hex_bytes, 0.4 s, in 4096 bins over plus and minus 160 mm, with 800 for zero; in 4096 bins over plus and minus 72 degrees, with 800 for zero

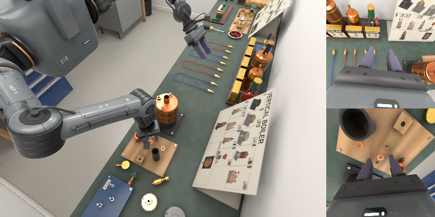R -79 739 334, 0 100 0, -97 0 -23, 48. L 191 521 674, 57 71 -42, -60 0 -80, 38. Base. Camera 779, -2 82 57, 100 2 0

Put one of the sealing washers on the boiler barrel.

8078038FC7FD7FE7FF7E9800800800800800800974800800800
